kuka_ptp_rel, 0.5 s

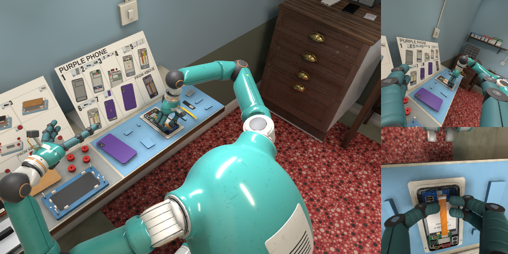R joints 115 69 -60 119 102 -90 -12, 459 -112 14, 1 16 -99, 1 99 16, 14, tips 0 -16 129, 12 15 131, -12 15 131. L joints 59 63 44 115 119 -79 96, 447 269 290, 42 -91 -7, -85 -42 31, 126, tips 0 75 145, 12 -74 147, -12 -74 147. Torso joints 263. Base. Camera -226 504 967, 47 -52 -72, -71 -70 4

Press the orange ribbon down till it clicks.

R: PTP_REL {A1 0.31, A2 1.27, A3 0.86, A4 0.02, A5 1.23, A6 -0.77, A7 -0.85}
R: GRIP(14.6)
R: SET_thumb({thumb_x 0.0, thumb_y -0.2, thumb_z 1.0})
